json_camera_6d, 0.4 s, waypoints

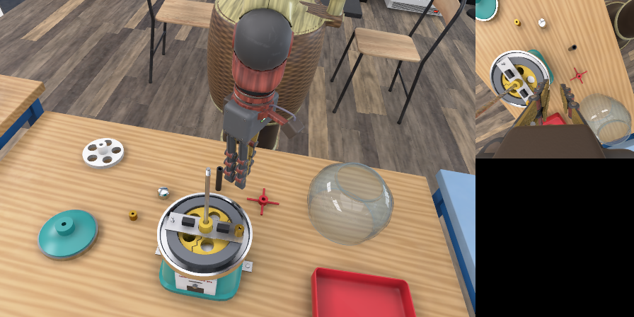R 6 25 668, -10 68 72, 58 -55 60, 24. Base. Camera 1422, 9 -68 -73
{"arm": {"position": [0.006, 0.025, 0.668], "rotation": [-0.808, -0.480, 0.341, 0.580, -0.549, 0.602], "gripper": 0.024}, "base": [0.000, 0.000, 0.000]}

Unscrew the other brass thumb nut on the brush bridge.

{"arm": {"position": [0.009, 0.085, 0.614], "rotation": [-0.462, -0.671, 0.580, 0.882, -0.279, 0.380], "gripper": 0.024}, "base": [0.000, -0.001, 0.000]}
